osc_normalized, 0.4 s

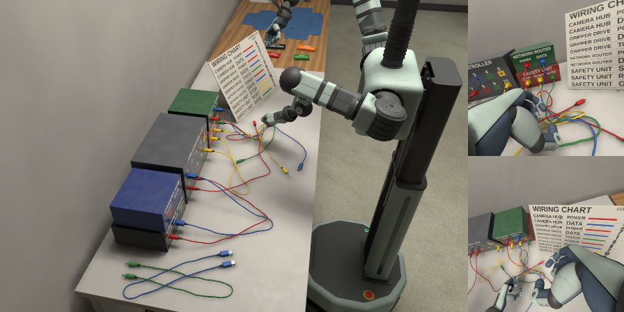R 479 -308 1157, -11 84 -53, 65 -34 -68, 15, tips 14 20 91, 14 59 91, 5 36 62, -8 34 56. L 440 -128 894, 17 -54 -82, -95 -30 0, 15, tips 14 -20 91, 14 -59 92, 6 -36 63, -8 -34 55. Base. Camera 280 1237 1867, 18 -74 -65, -97 -22 -1

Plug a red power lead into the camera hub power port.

[0.007, -0.007, -0.005, 0.002, 0.001, 0.000, 0.63, 0.000, 0.000, 0.000, 0.000, 0.000, 0.000, 0.000, 0.000, 0.000, 0.000, 0.000, 0.000, 0.005, -0.005, -0.004, 0.001, 0.001, 0.000, 0.63, 0.000, 0.000, 0.000, 0.000, 0.000, 0.000, 0.000, 0.000, 0.000, 0.000, 0.000, 0.000, 0.159, -0.368, -0.003]
